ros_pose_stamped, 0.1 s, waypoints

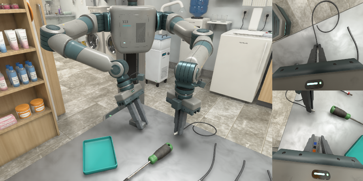R 721 -52 19, 33 34 -88, 72 -70 0, 29. L 780 90 13, 0 0 -100, 89 46 0, 8. Camera 1331 -172 496, -88 13 -45, 15 99 0
right_pose: {position: {x: 0.7214, y: -0.0519, z: 0.0190}, orientation: {x: -0.894, y: -0.378, z: -0.224, w: 0.093}}
right_gripper: {position: 0.0289}
left_pose: {position: {x: 0.7797, y: 0.0896, z: 0.0132}, orientation: {x: 0.518, y: 0.856, z: -0.001, w: 0.002}}
left_gripper: {position: 0.0077}

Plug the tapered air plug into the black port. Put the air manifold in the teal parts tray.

right_pose: {position: {x: 0.7297, y: -0.0636, z: 0.0990}, orientation: {x: -0.942, y: -0.263, z: -0.184, w: 0.097}}
right_gripper: {position: 0.0191}
left_pose: {position: {x: 0.7881, y: 0.0779, z: 0.1032}, orientation: {x: 0.585, y: 0.809, z: 0.017, w: 0.055}}
left_gripper: {position: 0.0000}
